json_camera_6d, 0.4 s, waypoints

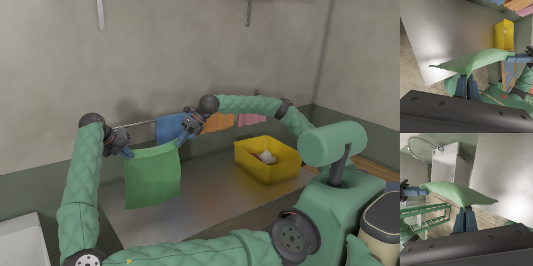R -90 44 1267, -62 78 7, 40 23 89, 3. L -271 88 1158, 44 54 72, 85 -51 -14, 4. Base. Camera 948, 3 -92 -40
{"right": {"position": [-0.090, 0.044, 1.267], "rotation": [-0.681, -0.577, 0.451, 0.397, 0.226, 0.890], "gripper": 0.003}, "left": {"position": [-0.271, 0.088, 1.158], "rotation": [-0.290, -0.669, 0.684, 0.851, -0.508, -0.136], "gripper": 0.004}, "base": [0.000, 0.000, 0.000]}

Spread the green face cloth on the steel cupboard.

{"right": {"position": [-0.070, 0.032, 1.311], "rotation": [-0.676, -0.586, 0.446, 0.396, 0.222, 0.891], "gripper": 0.000}, "left": {"position": [-0.251, 0.075, 1.202], "rotation": [-0.289, -0.677, 0.677, 0.851, -0.506, -0.142], "gripper": 0.000}, "base": [0.000, 0.000, 0.000]}
